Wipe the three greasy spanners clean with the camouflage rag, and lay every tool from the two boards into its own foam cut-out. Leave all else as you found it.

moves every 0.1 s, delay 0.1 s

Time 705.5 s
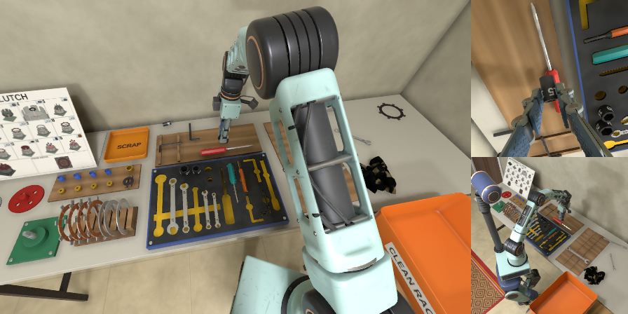C552 R486646387472596495519500402022e525531318

R489499473494500531500
R488499471494500531500
R488500471494500530500
R488504471495500523500
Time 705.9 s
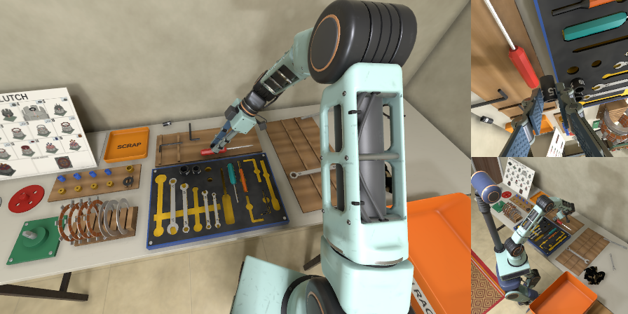C552 R481646374433574488519500402022e545534322

R489509470496500517500
R492514478498500509500
R497515490
R499510497
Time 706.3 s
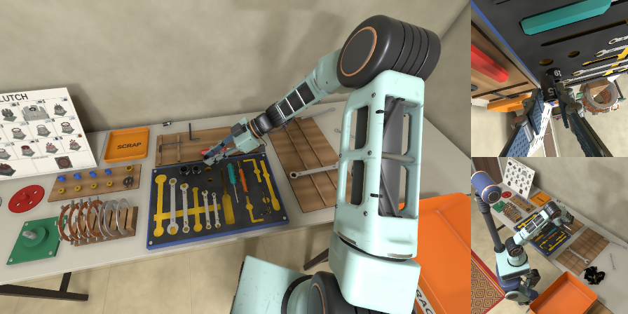C552 R477650364420558485518500402022e553540325

hold
hold
R500500500
R500501500
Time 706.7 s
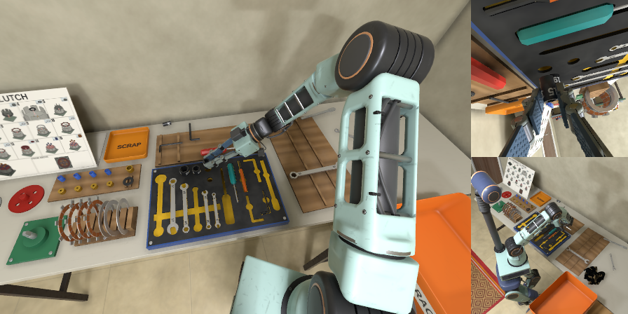C552 R477652364420558485519500402022e553540326

R501503500
R502506500
R502509500
R501512499
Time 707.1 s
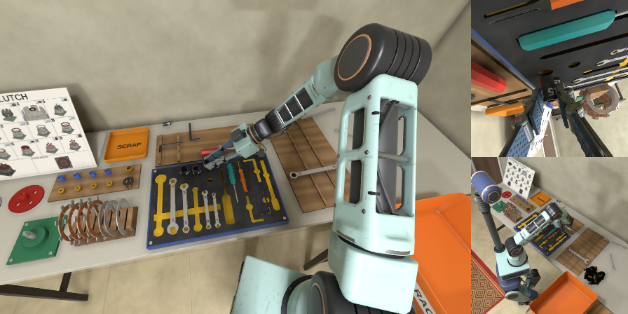C552 R478654364420558485519500402022e553542327

R500512499
R500509500
R500505500
R500503500500499500510
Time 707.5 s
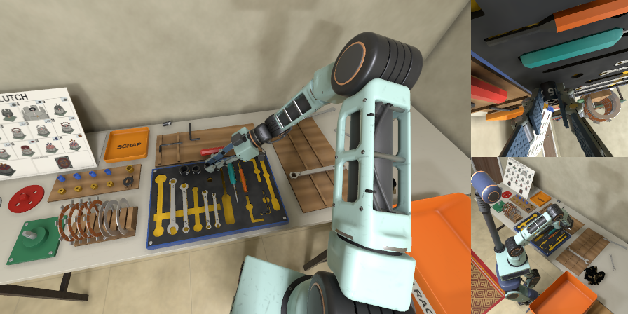C552 R478658363420558485519500402022e554545328

R500501500500499500509
hold
R500500500
R500499500500501500528
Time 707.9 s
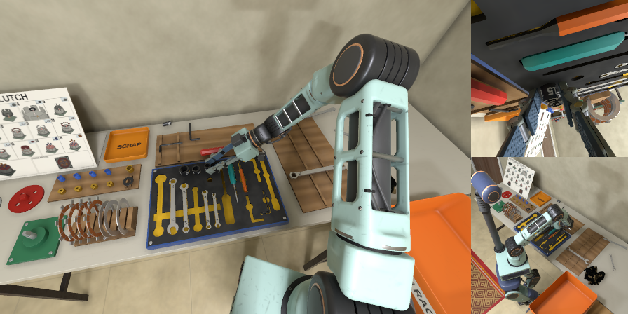C552 R478658363420558484519500402032e553546329

R500493500
R501485501500500499500
R501478505501499493500
R501476509503499486500
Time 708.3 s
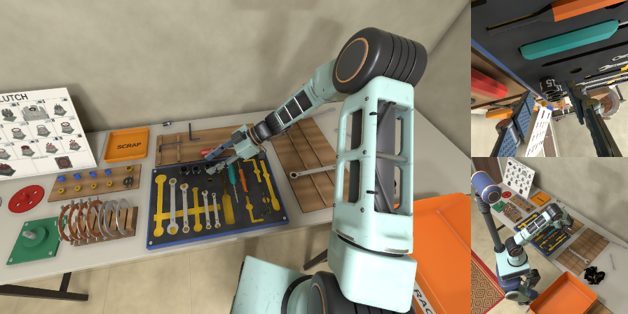C552 R478653364422561485519500402060e551540325

R502482512504500478500
R503490515505500473500
R503495518505500472500
R504498520506500471500
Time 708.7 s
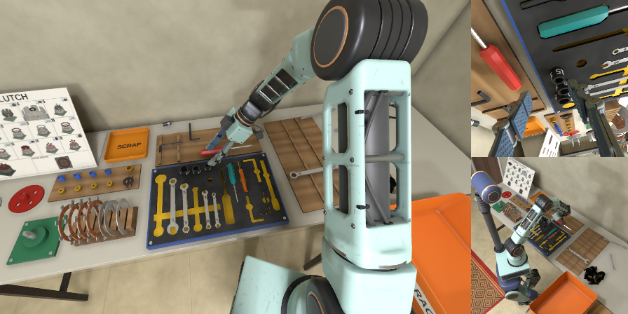C552 R479647371449586490519499402060e533527316

R505499520506500470500
R504499520506500471500
R505499523505500474500
R505499526504500478500
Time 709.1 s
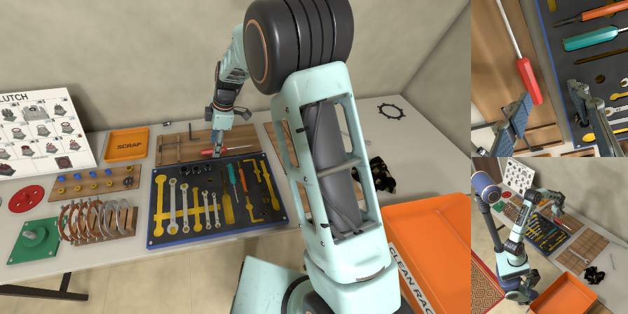C552 R481646380488599497519499402060e511529311

R505499524503500487500
R503499518
R503500510
R501500504
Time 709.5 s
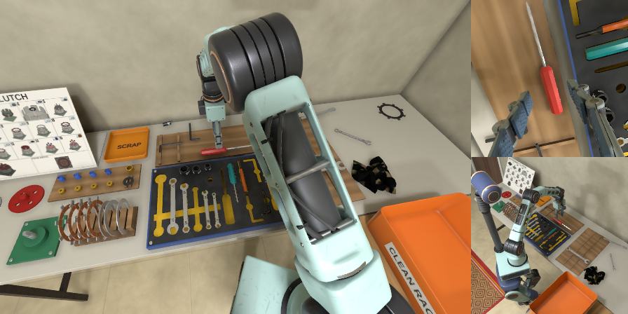C552 R483646388500600500519500402060e506535314

hold
hold
R500507499500500500478
R501515499
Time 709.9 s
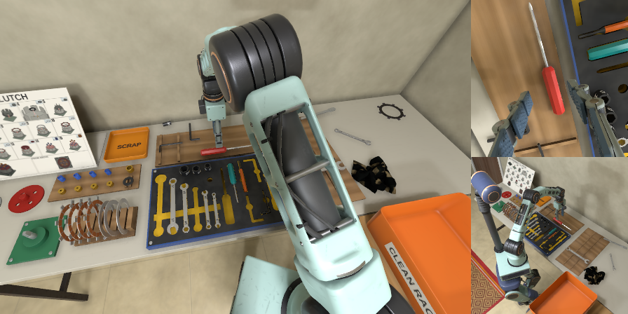C552 R483647388500600500519500402059e506535314

R502523499
R502525499
R501522499
R500518499
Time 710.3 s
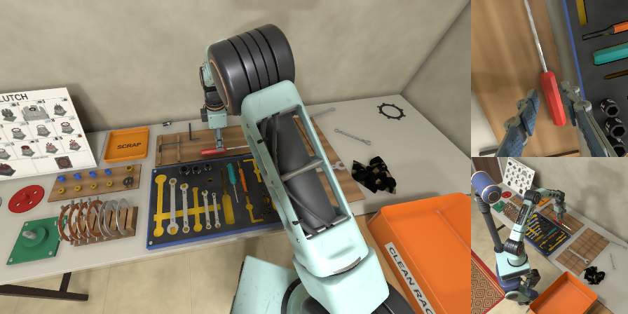C552 R483657387500600499519500402038e505539317

R500512500
R500507500500500500478
R500503500
hold
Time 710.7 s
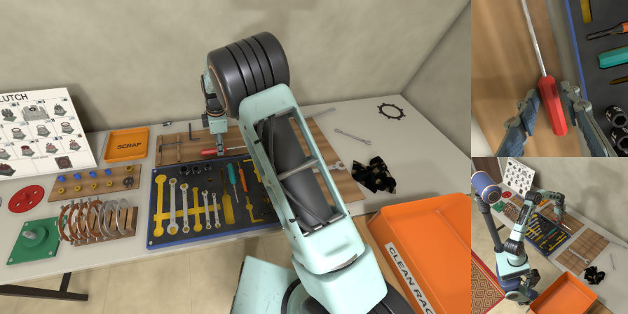C552 R483660387500600499519500402031e504541318

hold
hold
hold
R499498500
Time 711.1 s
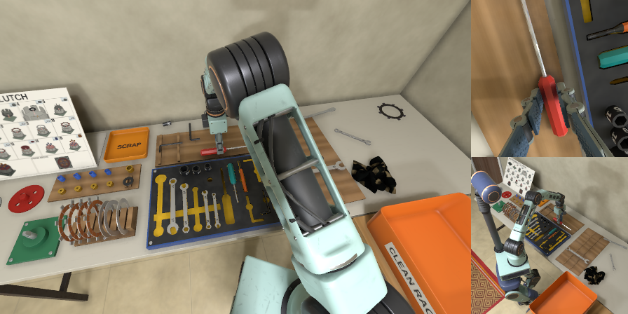C552 R483660387500600500519500402024e504541318

R499491500
R500482500
R501470497500496500500
R502464491500491500500
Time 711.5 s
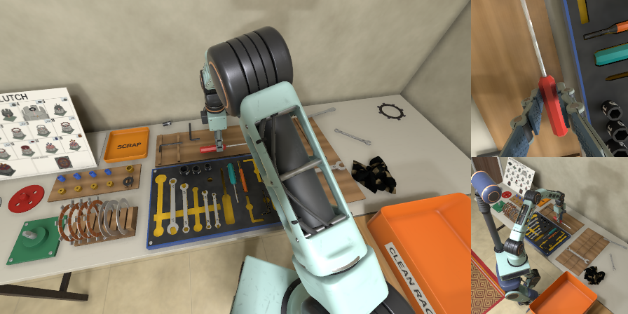C552 R483653386500600500521500402024e506537315

R503472480500482500500
R505485469500474500500
R506494465499471499500
R506498464499470499500
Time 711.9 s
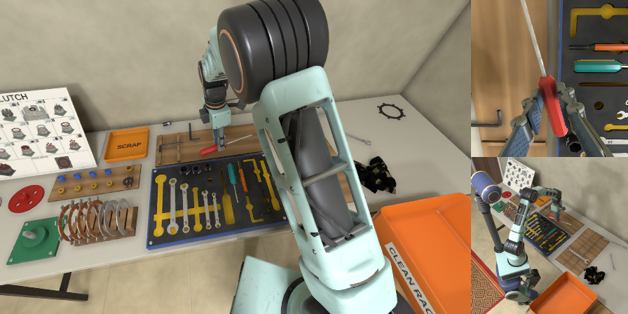C552 R485645375500600500553500416024e510525307

R506500463499469500500
R506500462499469500500
R506500463499469500500
R506500464499469500500
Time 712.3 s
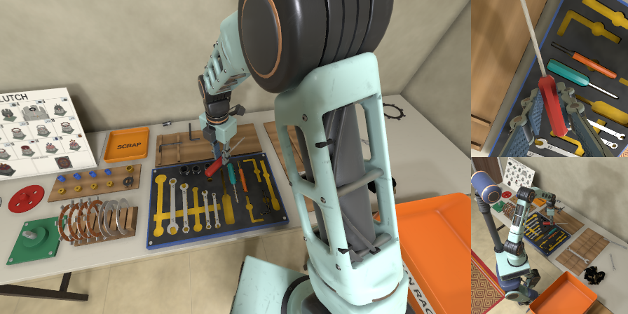C552 R488645359500600500586500449024e516517299

R506500463499468500500
R506499462500468500500
R506499461499468500500
R506501462499471500500
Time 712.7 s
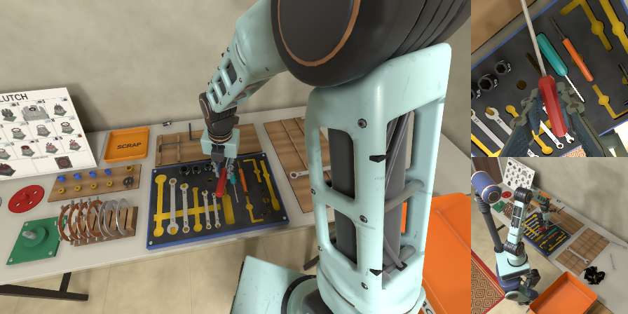C552 R490645343500600501600500495024e522510291

R506509464499477500500
R505516470499486500500
R503519483499494500500
R501519493
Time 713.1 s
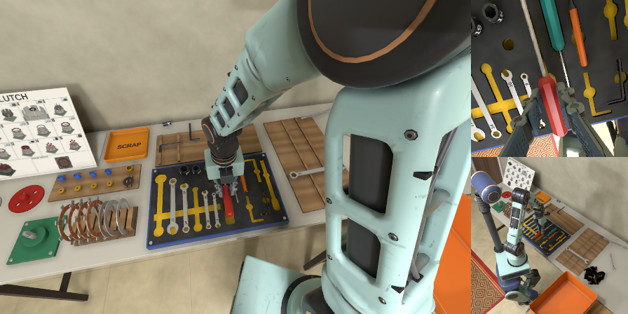C552 R493650330500600500598500519024e523509288

R500512498
hold
hold
hold
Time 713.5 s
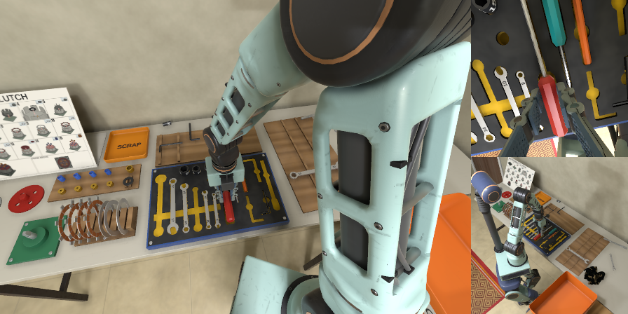C552 R493654329500600500598500519024e522510290

R500504500
R499508499
R499510499
R500509500
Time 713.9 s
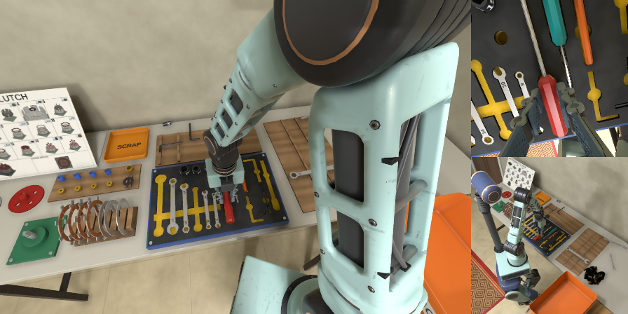C552 R492656329500600500598500519024e521512292

R500507500
R500504500500500499510
R500502500500500499509
hold
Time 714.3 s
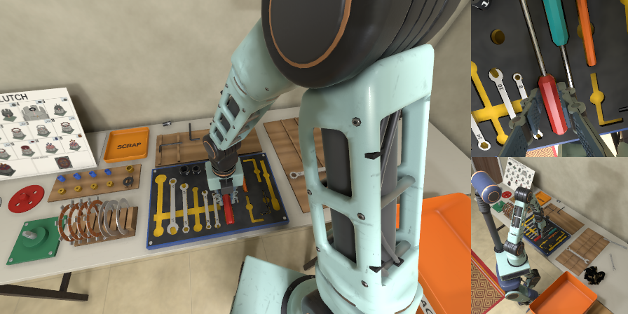C552 R492659329501600499598499519034e519513294

hold
R500498500500500500516
R500491500
R502483501
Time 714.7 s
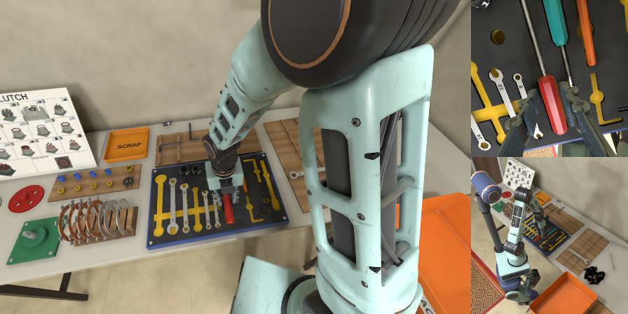C552 R492657329501600500598499519043e520512293

R510477504500501500500
R519475508500505500500
R532484512500514500500
R543493517500523500500
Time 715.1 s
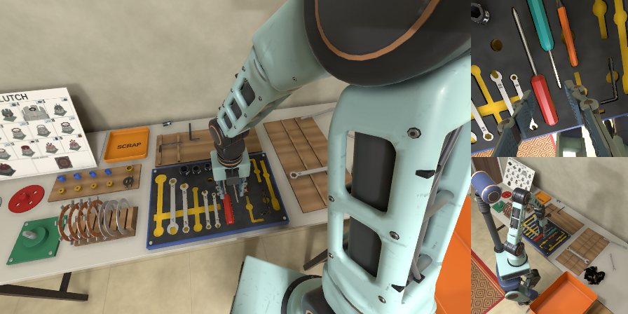C552 R501648333500600500600500509049e527508287

R547499519500528500500
R546499519500531500500
R545499518500531500500
R545499518500531499500
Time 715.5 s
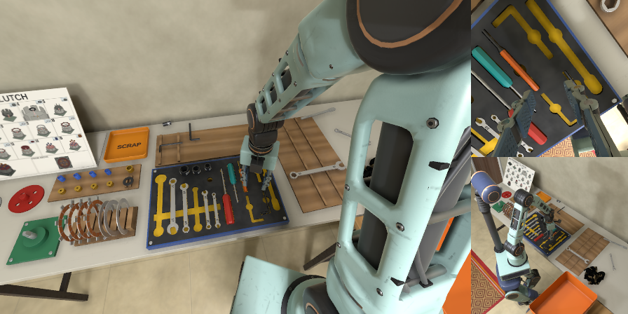C552 R521647341499600499594500465049e532508289

R545499518500531499500
R545499518501531499500
R546499518501531499500
R545499518500531499500
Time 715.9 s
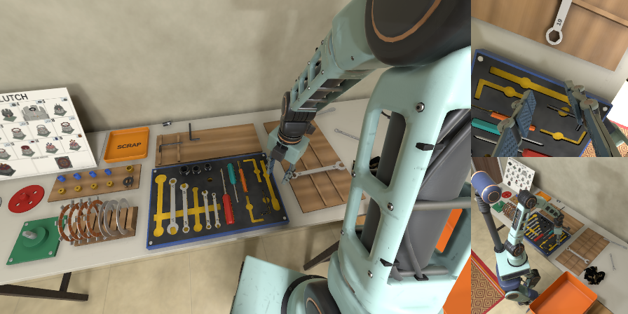C552 R541647349500600500567500426049e537509293

R545499518500531500500
R546499519500530500500
R549499519500523499500
R548499519501515499500
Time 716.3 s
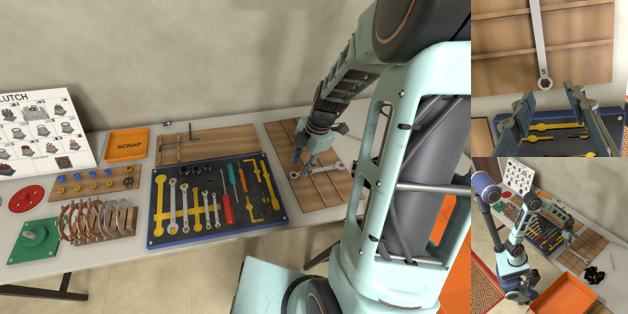C552 R561646357500600499530499405049e542513299

R537499515501508499500
R524499509
R511500504
hold
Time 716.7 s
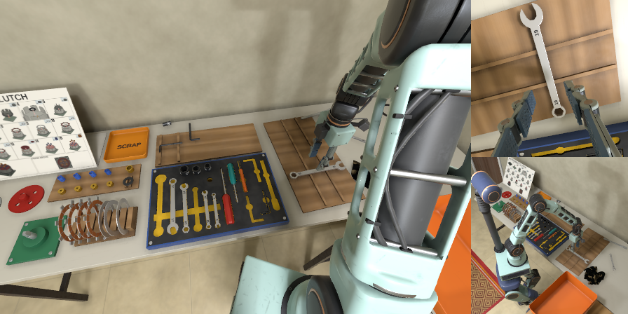C552 R573646362500600500523500403049e546516303

hold
hold
hold
R505506501500500500478
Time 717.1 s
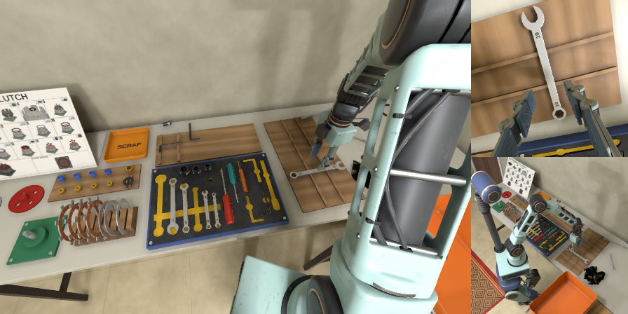C552 R573646362500600500524500403049e546516303

R510514502
R513521503
R514524503
R511523502
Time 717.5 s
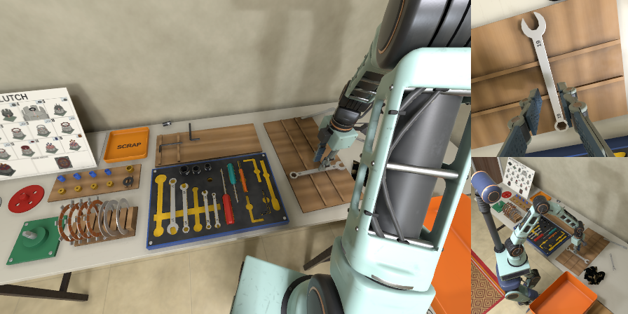C552 R578654363500600500523500403027e550521309

R507520501
R503514501
R500508501500501500480
R499503500
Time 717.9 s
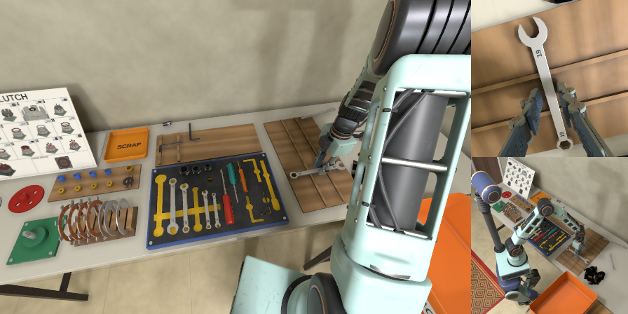C552 R580661363500600500523500403027e552525313

hold
hold
hold
hold
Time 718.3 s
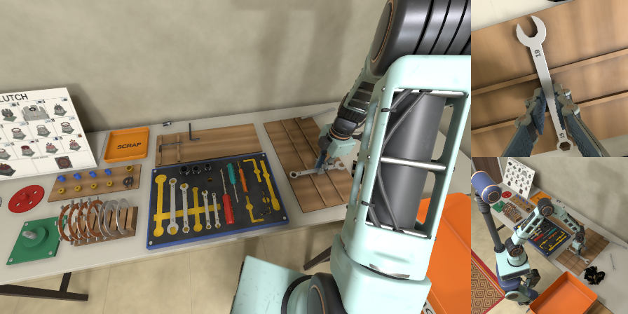C552 R580661363500600500523500403015e552525313

R500498500
R500491500
R499482500
R495472499501499500500
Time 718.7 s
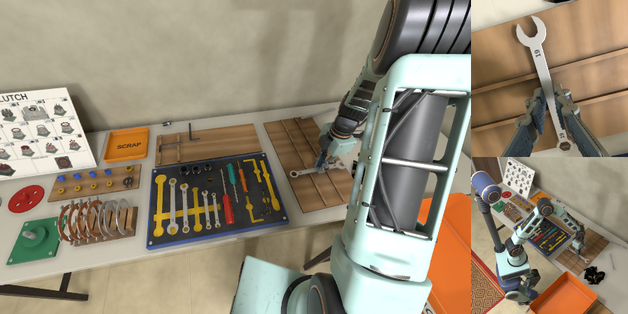C552 R579657363500600500523500403015e551523311

R489467497500498500500
R474475493500494500500
R458488490500490500500
R446495488500486500500
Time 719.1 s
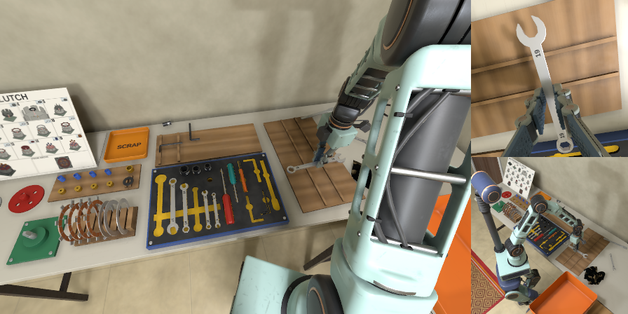C552 R568647360500600501531501405015e545515302

R442498486499482500500
R440499486499480500500
R440499485499480500500
R439499485500480501500
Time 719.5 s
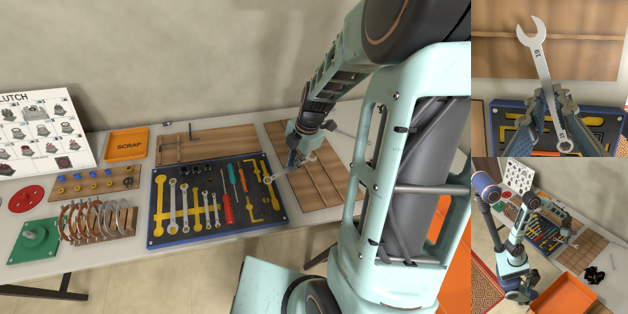C552 R543647354501600500557499418015e536511296

R439499485500479501500
R440499485499480501500
R438499486499479501500
R438499486500479501500
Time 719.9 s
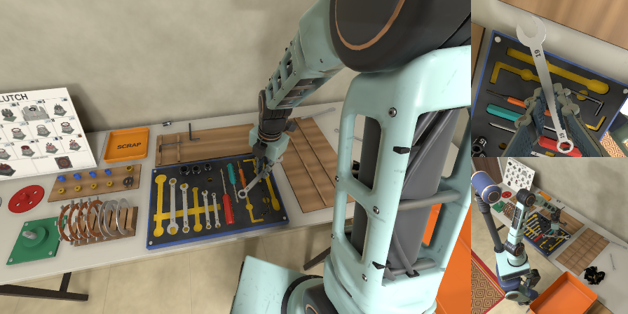C552 R516647347500600500579499439015e528510292

R440499485500480500500
R440498485500482500500
R439498486500483501500
R442499486500487501500
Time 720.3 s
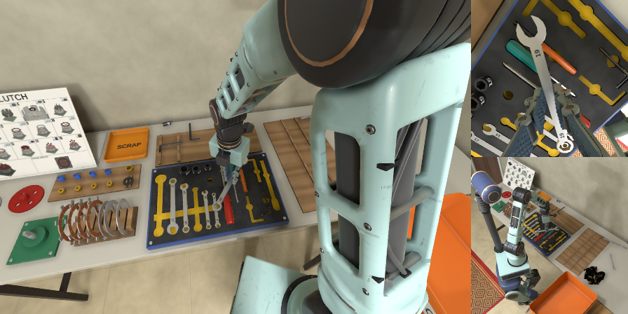C552 R489646341501600500593499464015e519511290

R448499487500493501500
R461499491
R476499494
R489500498
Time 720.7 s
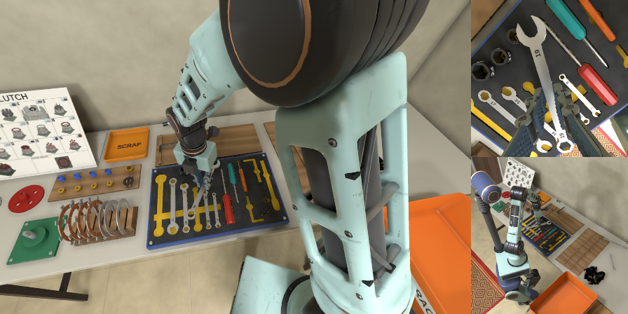C552 R472646337501600500595500470015e512513290

hold
R500499500
hold
hold
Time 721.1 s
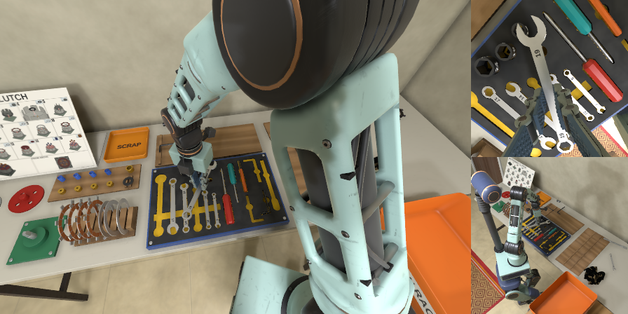C552 R471646336500600500595500470015e511513290

B504501508
B511501521
B519502536
B526502549
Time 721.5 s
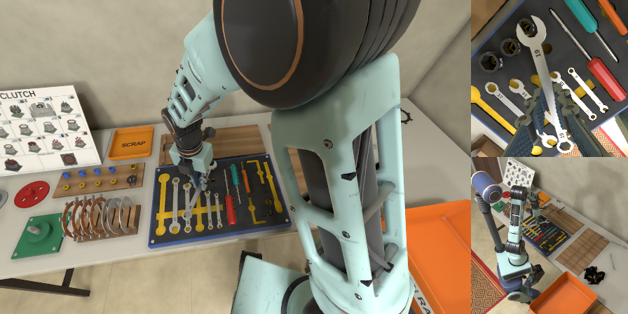C552 R471646337500600500595500470015e511513290

B531503560
B535504568
B536505570
B536505570
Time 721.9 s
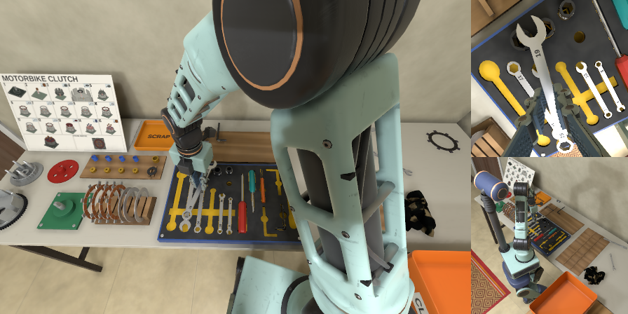C552 R471646337500600500595500470015e511513290

B534505567
B531504561
B526503551
B520502539
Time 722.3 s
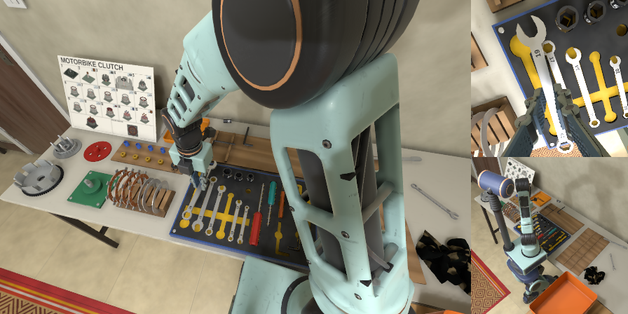C552 R471646336500600500595500470015e511513289

B513501525
B505500510
hold
hold
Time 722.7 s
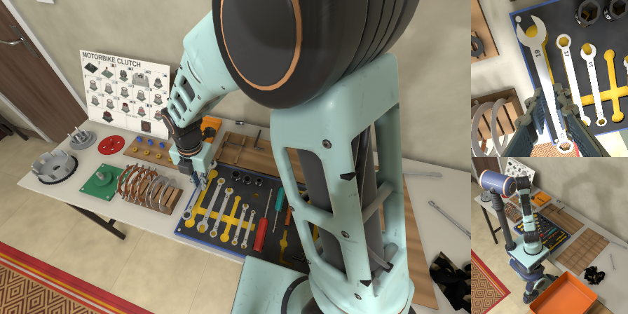C552 R471646337500600500595500470015e511513290

R500499500500499500500
hold
hold
R500504499
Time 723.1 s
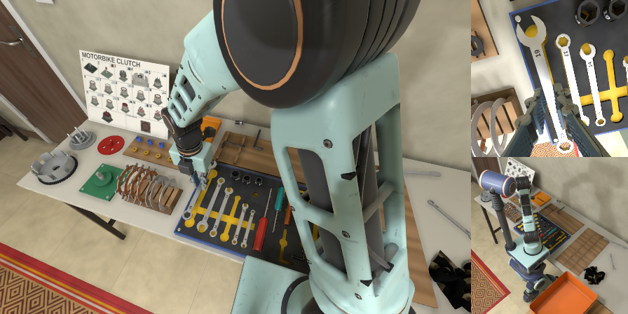C552 R471646337500600500596500471015e511513290

R500509499
R499515499
R499519499
R499518499
